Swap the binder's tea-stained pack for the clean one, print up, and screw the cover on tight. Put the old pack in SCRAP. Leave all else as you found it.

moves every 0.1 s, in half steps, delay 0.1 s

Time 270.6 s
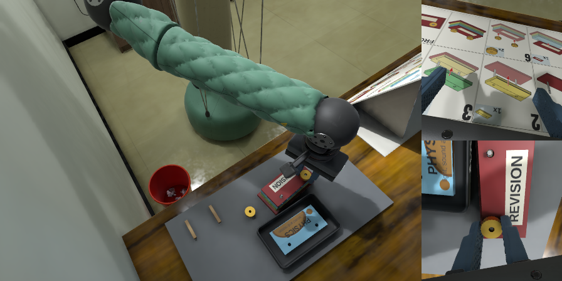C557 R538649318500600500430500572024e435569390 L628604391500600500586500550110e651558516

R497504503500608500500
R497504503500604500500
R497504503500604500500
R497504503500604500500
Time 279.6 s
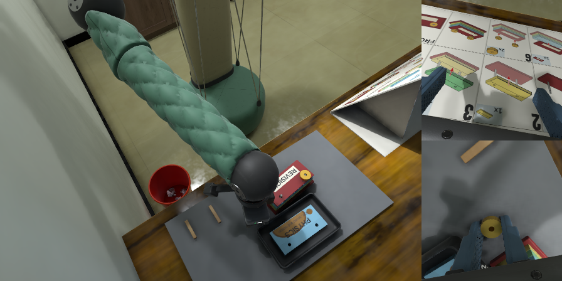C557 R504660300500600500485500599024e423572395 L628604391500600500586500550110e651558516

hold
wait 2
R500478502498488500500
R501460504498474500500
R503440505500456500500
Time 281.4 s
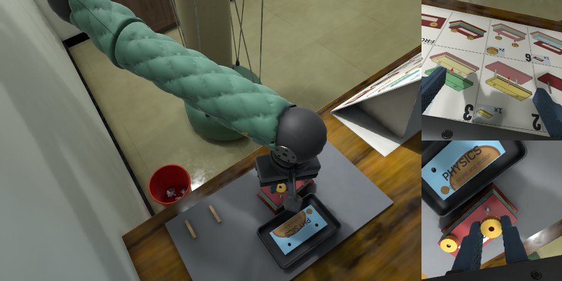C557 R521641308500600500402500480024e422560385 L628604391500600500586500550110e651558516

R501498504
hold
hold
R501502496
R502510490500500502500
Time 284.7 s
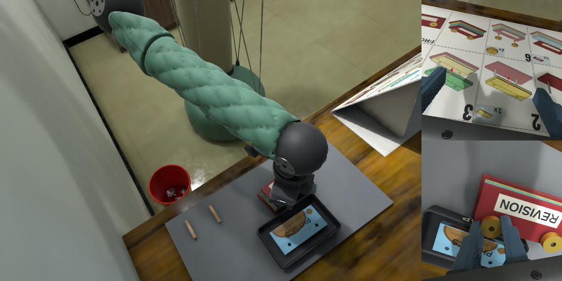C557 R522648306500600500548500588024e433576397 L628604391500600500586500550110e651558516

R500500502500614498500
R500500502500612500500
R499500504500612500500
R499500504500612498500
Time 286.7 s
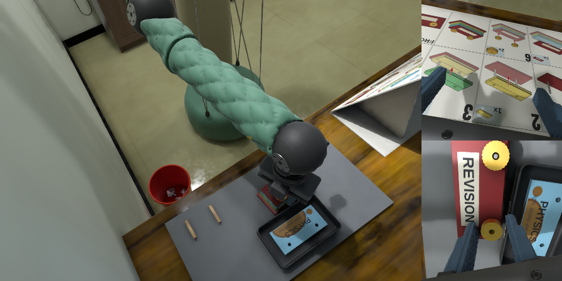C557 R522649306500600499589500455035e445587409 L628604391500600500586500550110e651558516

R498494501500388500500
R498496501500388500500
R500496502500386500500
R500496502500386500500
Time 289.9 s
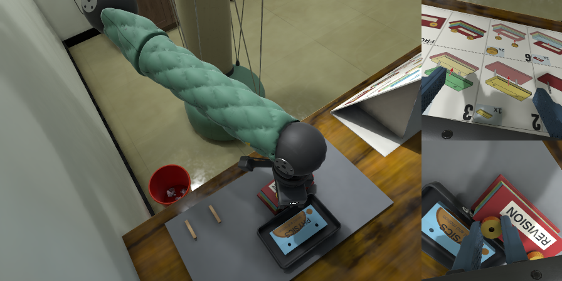C557 R522648306500600499519501598023e432574395 L628604391500600500586500550110e651558516

R501502506500614498500e541522516
R501502506500614498500
R501502506502614499500
R499502506502612499500
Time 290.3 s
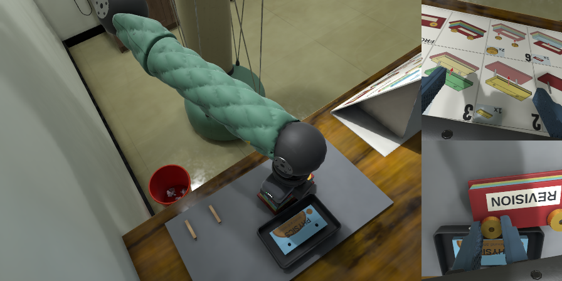C557 R521648306500600499579501561023e434578399 L628604391500600500586500550110e651558515

R501502506500614498500
R501502504500616500500
R501502504502614499500
R501502504500614498500
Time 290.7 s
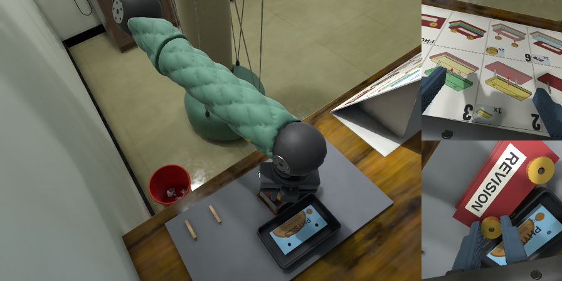C557 R521648306500600500596500472023e443586406 L628604391500600500586500550110e651558516

R501500504500612500500e553512519
R501500504500612500500
R501500504500614498500
R501500504500616498500
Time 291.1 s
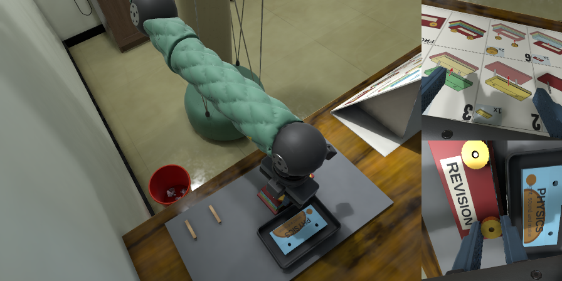C557 R521648306500600500544500410023e451590413 L628604391500600500586500550110e651558515

R501498504500606498512
R501498504500568500500
R501498504500526500500
hold
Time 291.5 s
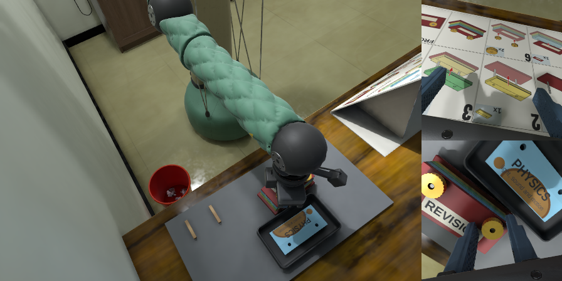C557 R522648306500600500495500400035e458592417 L628604391500600500586500550110e651558516

hold
hold
hold
R498498501
R496498501
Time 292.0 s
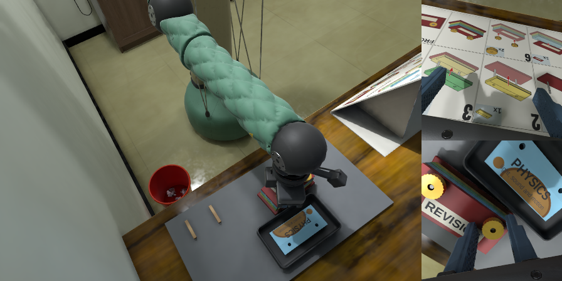C557 R522649306500600500495500400035e458593417 L628604391500600500586500550110e651558516

hold
hold
hold
R498496501500454500500e489480470
R498496500500408500500
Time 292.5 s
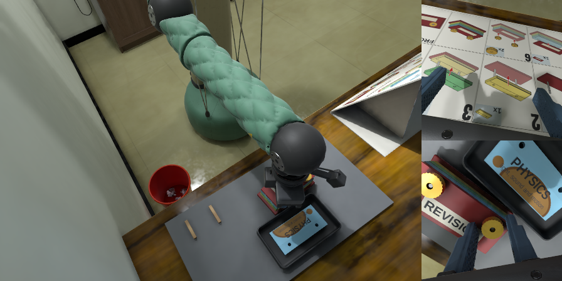C557 R521649306500600500495500400035e458593417 L628604391500600500586500550110e651558516

R494496499500390500500
R498498501500388500500
R498496501500388500500
R498496500500388498500e476466455
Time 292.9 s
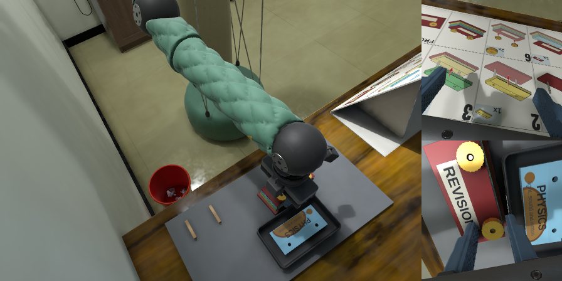C557 R522649306500600500564500423035e449589411 L628604391500600500586500550110e651558516

R498496500500388498500
R496496501500388500500
R498496501500388500500
R498494501500386500500
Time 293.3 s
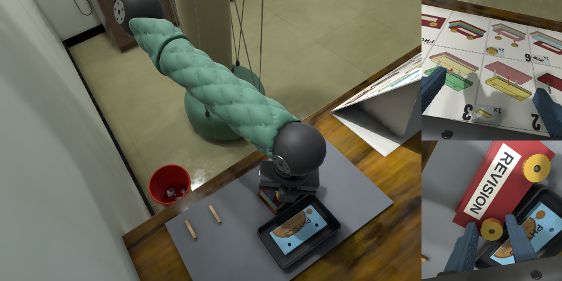C557 R522649306500600499600500495035e440584405 L628604391500600500586500550110e651558516

R498496501500388500500
R500496502502388500500
R500496502502388500500
R500496502500388498500
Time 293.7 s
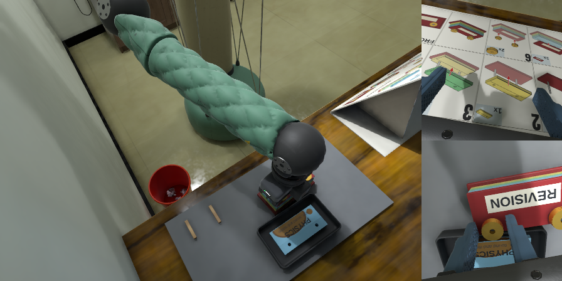C557 R522649306500600500563500578035e434577397 L628604391500600500586500550110e651558516

R498496501500388498500
R500494502500388500500
R500496502500386500500
R500494502500386500500e509466471
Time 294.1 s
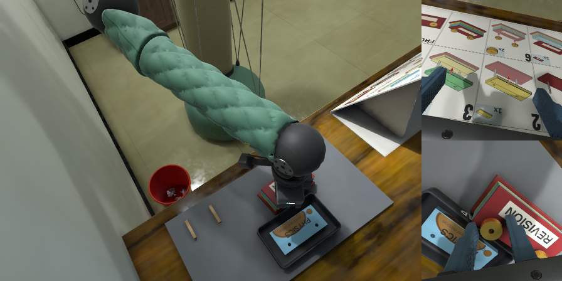C557 R521649306500600500496500600035e430572394 L628604391500600500586500550110e651558516

R498496501500388500500
R498494501500388500500
R499498504500388500500
R500496502500390500500
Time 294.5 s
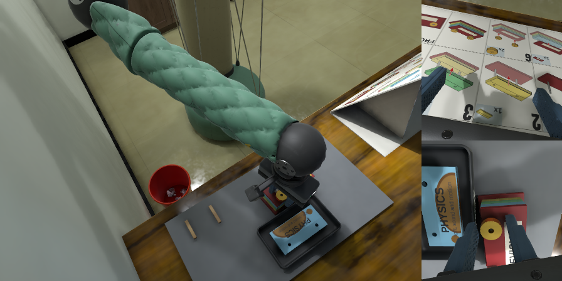C557 R521649306500600500417500556035e427565388 L628604391500600500586500550110e651558516

R501496502500386500500
R500494502500394498500
R500494502500432498500
R500496502500476500500
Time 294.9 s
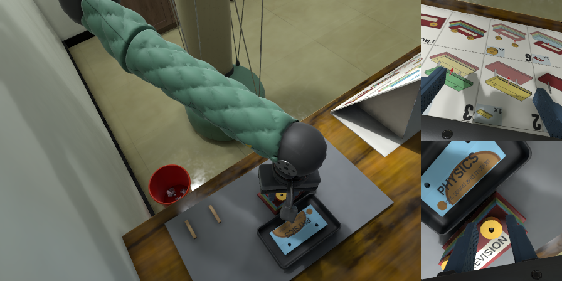C557 R521649306500600500401500488035e426561385 L628604391500600500586500550110e651558516

hold
R500496502500500500481
hold
hold
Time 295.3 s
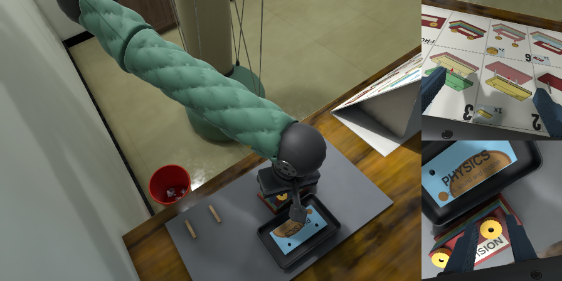C557 R521649306500600500403500477035e426561385 L628604391500600500586500550110e651558516

hold
hold
hold
R500496502498508500500
R500498502498546500500
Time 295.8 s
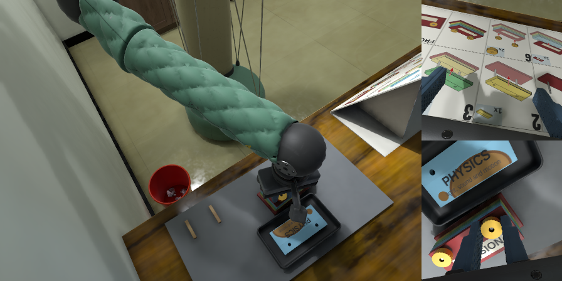C557 R521649306500600500403500477024e426561385 L628604391500600500586500550110e651558516

R500498502500588500500
R499500504500610500500
R499500504500612500500e532522512
R499502504500614500500
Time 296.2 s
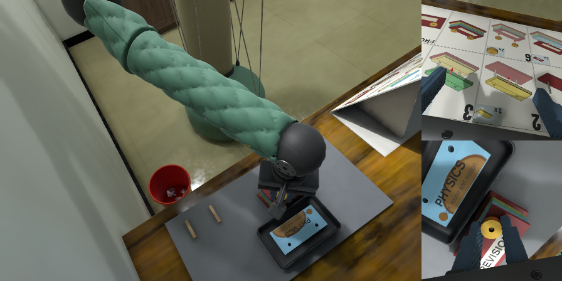C557 R521649306500600500405500530024e427564387 L628604391500600500586500550110e651558516

R499502504500614498500
R499502504500612498500
R499502504502612500500
R499502504502612500500
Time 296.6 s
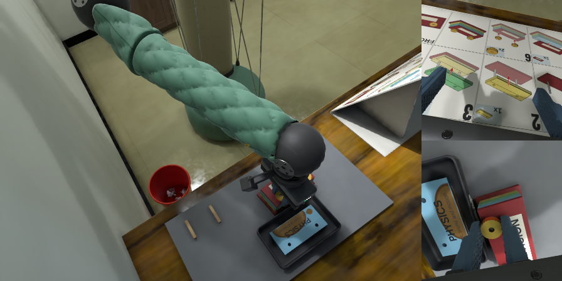C557 R521649306500600499468501595024e430571392 L628604391500600500586500550110e651558516

R499502504500612500500
R499502506500612500500
R499502506500614498500
R501502504500614498500
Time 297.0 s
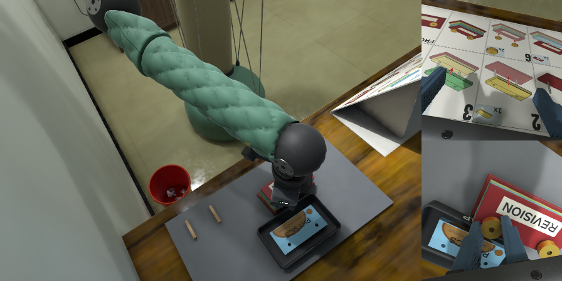C557 R521649306500600499539501592024e432575396 L628604391500600500586500550110e651558515

R501502504502614500500e547518520
R501502506502614500500
R501502506500612498500
R501502504500612498500
